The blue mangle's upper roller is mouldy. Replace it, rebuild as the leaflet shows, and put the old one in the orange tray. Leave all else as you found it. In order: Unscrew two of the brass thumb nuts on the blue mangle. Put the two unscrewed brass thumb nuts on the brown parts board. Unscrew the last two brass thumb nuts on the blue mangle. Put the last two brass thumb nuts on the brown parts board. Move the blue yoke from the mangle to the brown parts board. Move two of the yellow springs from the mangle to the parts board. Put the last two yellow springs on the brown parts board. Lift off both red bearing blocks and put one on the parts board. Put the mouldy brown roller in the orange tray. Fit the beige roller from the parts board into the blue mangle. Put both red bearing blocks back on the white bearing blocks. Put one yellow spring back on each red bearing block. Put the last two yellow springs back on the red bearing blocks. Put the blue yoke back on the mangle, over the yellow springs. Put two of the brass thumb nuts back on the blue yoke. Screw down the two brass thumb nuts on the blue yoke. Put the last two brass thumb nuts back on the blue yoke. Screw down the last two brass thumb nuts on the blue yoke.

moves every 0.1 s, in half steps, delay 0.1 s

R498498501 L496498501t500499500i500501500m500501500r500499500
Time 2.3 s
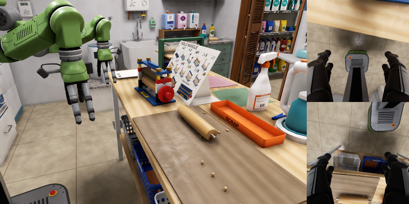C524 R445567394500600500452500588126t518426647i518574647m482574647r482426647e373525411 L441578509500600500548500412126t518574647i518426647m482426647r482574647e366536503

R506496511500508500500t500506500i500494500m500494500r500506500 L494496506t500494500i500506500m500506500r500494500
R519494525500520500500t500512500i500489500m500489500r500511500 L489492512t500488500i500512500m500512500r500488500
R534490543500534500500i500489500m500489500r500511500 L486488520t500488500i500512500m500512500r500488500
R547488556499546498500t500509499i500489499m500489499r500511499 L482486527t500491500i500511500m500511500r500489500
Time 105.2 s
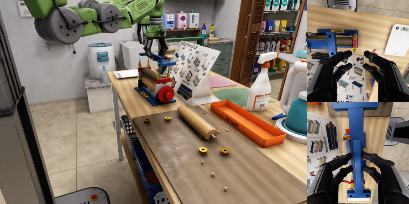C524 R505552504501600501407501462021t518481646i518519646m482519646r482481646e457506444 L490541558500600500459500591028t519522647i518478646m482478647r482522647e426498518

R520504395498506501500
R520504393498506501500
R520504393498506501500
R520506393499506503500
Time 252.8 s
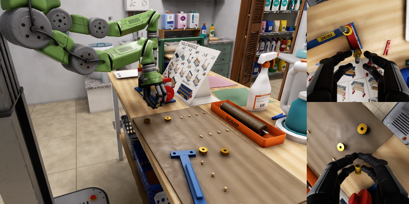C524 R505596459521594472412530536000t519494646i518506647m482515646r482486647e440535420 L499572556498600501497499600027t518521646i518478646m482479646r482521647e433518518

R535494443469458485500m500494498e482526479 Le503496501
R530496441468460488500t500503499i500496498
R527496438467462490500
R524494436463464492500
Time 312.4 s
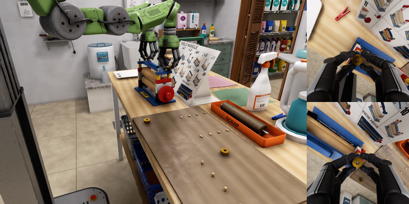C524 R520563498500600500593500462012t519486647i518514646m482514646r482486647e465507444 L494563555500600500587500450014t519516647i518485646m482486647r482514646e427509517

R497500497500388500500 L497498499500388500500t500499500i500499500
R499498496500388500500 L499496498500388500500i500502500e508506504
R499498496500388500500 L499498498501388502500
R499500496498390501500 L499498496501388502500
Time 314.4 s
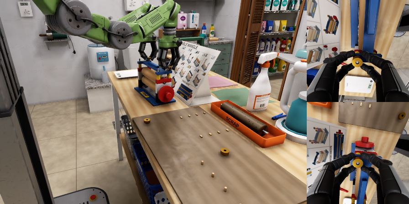C524 R520563498500600500420500439013t519486647i518514646m482515646r482485647e467519445 L494563555500600500414499450014t519515647i518485647m482485647r482515646e430524518

R499498498500388500500t500504500i500497500m500497500r500504500 L497498497500388500500t500495500i500504500m500504500r500497500
R499498498500390500500t500505500i500495500m500495500r500505500 L497496499500388500500t500494500i500505500m500501500r500495500
R499498496500400500500t500505500r500505500 L499496498500398500500t500494500i500505500
R497498497502438499500t500505500i500495500m500495500r500505500 L499498496500438500500t500494500i500506500r500495500
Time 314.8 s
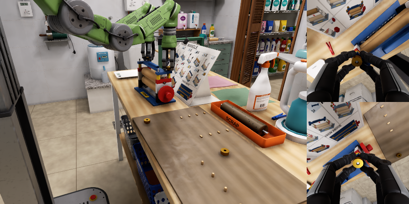C524 R520563498500600500490500400006t519489647i518512647m482512647r482488647e467521446 L494563555500600500479500402006t519511647i518488647m482486647r482512647e431526519

Rt500505500i500495500m500495500r500505500 Lt500494500i500505500r500495500
R496498495500498500500t500505500i500495500m500495500r500505500 L497498497500498500500i500506500r500495500
Rt500501500i500498500m500497500r500502500 Lt500498499i500503499m500503499r500498499
R499498496t500505497i500493497m500493497r500507497 Lt500494497i500509496m500509497r500494497
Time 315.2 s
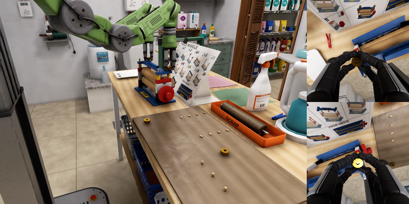C524 R520563498500600500508500400000t519494647i518508647m482507647r482493647e467522446 L494563555500600499497499400000t519506648i518492648m482486647r482507647e431527519

R499498496500512500500t500508497i500490496m500491496r500510496 L497498497500512500500t500493496i500511495m500511496r500492496
R499498496500552500500t500507497i500491496r500509496 L497498497500552500500t500494497i500509496m500508497r500494497
R497498497500590500500t500508497i500490496m500491496r500510496e502498499 L499496496500590500500t500493497i500511496m500507498r500494498e499478498
R499498496502608499500t500508496i500489495m500491496r500508496 L499496496502608499500t500492497i500512495m500507498r500492497
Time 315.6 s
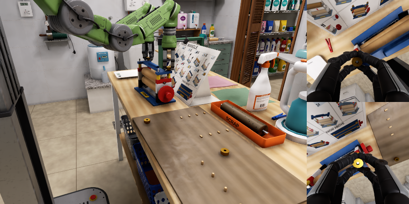C524 R520563498500600500482500402000t519495647i518506647m482504646r482497646e467522446 L494563555500600499471499404000t519504646i518492647m482492645r482505645e431527519

R499498496502612499500t499510495i500487494m500490495r500509495 L499496496501612497500t500491496i500514494m500509497r500491496
R499498496500612500500i500486493m500488494r500511494 L498496494499612498500t500490496i500515493m500510496r500489495
R499498496500612500500t499511495i500485493m500487494r500512494 L501498496500612500500t500490495i500517492m500511495r500488494
R499498496500612500500 L501498496500612500500t500489495m500512495r500487494
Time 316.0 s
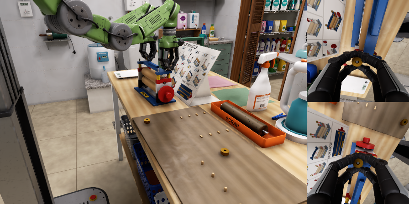C524 R520563499500600500415500447000t519495647i518506646m482505646r482498645e467521446 L494563555500600499410500457000t519504647i518492647m482493646r482505646e430523518

R499498496500612500500e503492501 L500496494499610498500m500512494
R499498496500612500500 L500496494499612498500i500517492
R497498497502612499500m500486493 L500498494501612497500
R496498495502614499500 L499498492502612499500r500486493
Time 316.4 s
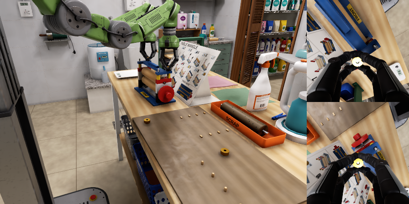C524 R520563498500600500404501527000t519495647i518506646m482505646r482498645e467519445 L494563555500600499407500537000t519504647i518493647m482493645r482505646e429520518

R497496497502612499500 L499496492500612500500t500491495i500516492
R499498496500612500500 L500498494500612500500
R497498497500612500500e503492501 L498498494499612498500
R497498497502612499500 L498496494499612498500
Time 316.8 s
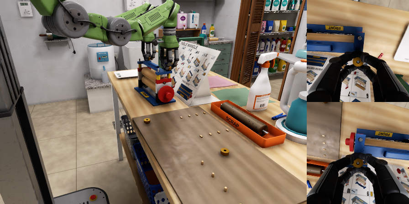C524 R520563498501600499456501590000t519495647i518506646m482505646r482498645e466516445 L494563555500600500465500594000t519503646i518496646m482494645r482505646e428516517

R497498497502612499500e502496499 L498496494500610500500e500474500
R499496496503612501500 L498496494502610499500
R499496496502612499500 L498498494499612498500
R497496497502614499500 L498496494499612498500
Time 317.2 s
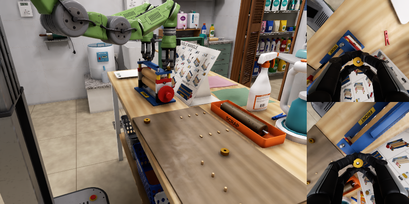C524 R520563498500600500537500593000t519495647i518506646m482505646r482498645e466515445 L494563555500600500546500589000t519503646i518497646m482494645r482505646e427512517

R497498497502612499500 L500496494499612498500
R499498496502612499500i500485492 L500496494502612499500
R499498496500612500500 L500496494501612497500
R499496496500612500500 L500496494499612498500
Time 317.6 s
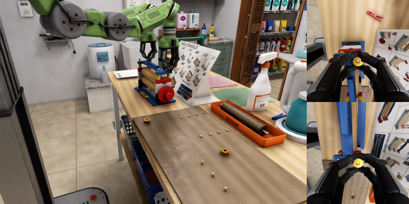C524 R520563498501600500594499535000t519495647i518506646m482505646r482498645e465512444 L494563555500600500597500526000t520502646i518496646m482494645r482505646e427508517

R499496496502612499500 L500498494500612500500
R499498496502612499500 L499498492500612500500e504498501
R499496496502612499500i500485493m500486493 L497496492499612498500t499492496m500511495
R499496496502612499500t500506496i500491495m500492495r500505497e503488501 L497498492499612498500t499498498i500509495m500506497r500493496e503502501
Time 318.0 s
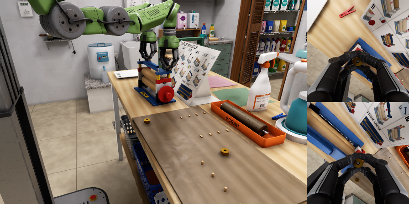C524 R520563498500600500589500454000t519495647i518506646m482505646r482498645e465507444 L494563555500600500584500445000t520501645i518494647m482494645r482505646e427506517

R499496496502590499500t500497499i500502499m500503499r500494500 L498498494500590500500t499507500i500499498m500498500r500503499e503506501
R499496496500510500500t500491500i500508500m500509500r500488502 L498498494500510500500t499513501i500492500m500493501r500509501
R499496496500430500500m500510501r500487502 L498498494500430500500t499513502i500490501m500493501r500509501
R497498497500394500500i500508501m500510501r500487502 L496498495500392500500i500491501m500494501
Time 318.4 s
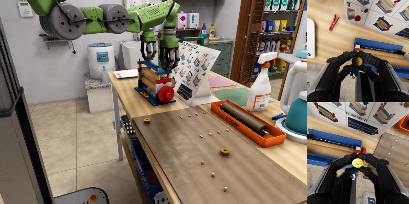C524 R520563498500600500569500428004t519489646i518509646m482509646r482492645e465506443 L494563555500600500561500421003t519510646i518491646m482490646r482509646e427507517

R497500497500388500500i500504501m500504501r500494501 L497498497501386502500i500493501m500497501
R497498499500388500500r500499500 L497498497499388503500
R499500498500388500500m500499500 L497498499500388500500i500501500e506506504
R499500498500388500500 L499498498500388500500
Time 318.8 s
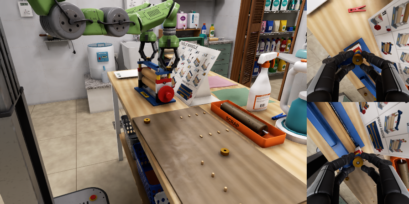C524 R520563498500600500600500502013t519486647i518515647m482515647r482484647e465508444 L494563555500600499600500492016t518515647i518483647m482485647r482514646e428511517

R499498496500388500500 L499498496501388502500
R499498496500388500500 L499498496501388502500
R499500496499388498500 L497498497500388500500t500499500
R497498497499388498500 L497498499500388500500
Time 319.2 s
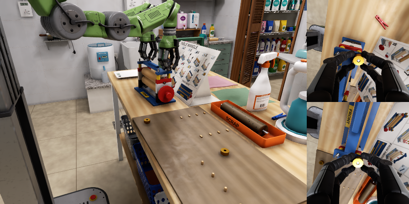C524 R520563498500600500566500576013t519486647i518515647m482515647r482485646e466512444 L494563555500600500572500569014t518515647i518485647m482485647r482514646e428514517

R497498497498388501500 L497498499501388502500
R497498499498388501500 L499498498499386503500
R499498498500388500500 L499498496498386501500
R499498496500388500500 L499498496500388500500
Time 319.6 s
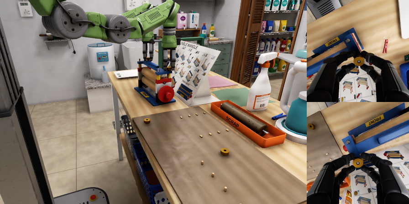C524 R520563498501600500488500599013t519486647i518515647m482515647r482485646e466514445 L494563555500600499496501600013t518514647i518485647m482485647r482514646e429518518

R499498496500388500500 L499498498501390502500
R497498497500388500500 L499498496501388502500
R497498497500388500500 L497498497500388500500
R497498497500388500500 L497498497500388500500
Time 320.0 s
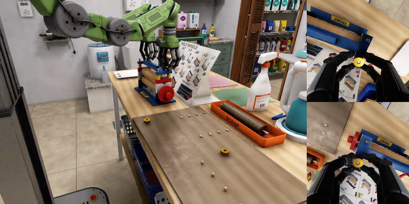C524 R520563498500600500418500557013t519486647i518515647m482515647r482485646e466517445 L494563555500600500423500564013t518514647i518485647m482485647r482514646e430522518

R499498496499388498500 L497498499500388500500
R499498498499388498500 L499498498500388500500e505502502
R497500499498388501500 L499498496498388501500
R497498497498388501500 L497498497499388503500e503496501
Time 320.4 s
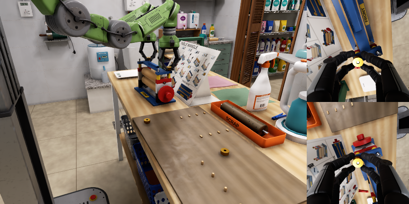C524 R520563498500600500403500477013t519486647i518515647m482515647r482485646e466519445 L494563555500600500401500486013t518514647i518485647m482485647r482514646e430524518

R499498496500388500500 L497496499501390502500e503494501
R499498496500388500500 L499498496500388500500
R499498496500388500500t500504500i500496500m500497500r500503500 L499498496500388500500t500496500i500504500m500504500r500497500
R497496497500388500500t500506500i500494500m500495500r500505500 L497496499501388502500t500495500i500505500m500505500r500496500
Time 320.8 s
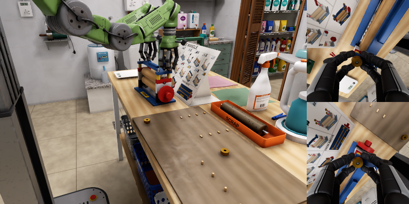C524 R520563498500600500451500413013t519486647i518515647m482515647r482485646e467521446 L494563555500600499444499417013t518514647i518485647m482485647r482514646e430525518

R497498497500398500500e503500501 L497498497501398502500t500495500i500505500m500506500r500496500e505506502
R499498498500438500500t500506500i500494500m500495500r500505500 L499498496500440500500t500495500i500505500m500500499r500495500
Rt500505500i500494500m500495500r500505500e503508501 L499496496500480500500t500495500i500505500r500495500
Rm500495500r500505500 Lt500495500i500506500m500497500r500495500
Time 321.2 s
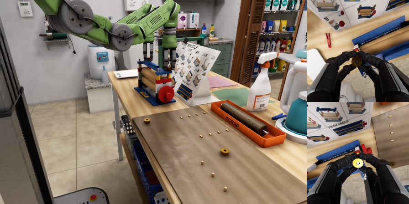C524 R520563498500600500508500400000t519493647i518509647m482510647r482490647e467521446 L494563555500600499499499400001t518508647i518490647m482489647r482510646e431526519

Ri500496499m500495500r500505500 Lr500495500
Rt500505498i500492497m500494498r500506498 Lt500496498i500507497m500506498r500495498
R497498497502510499500t500506497i500490496m500493497r500507497 L497498497502510499500t500494497i500510496m500510497r500493497
R497498497502550499500 L497498497501550497500
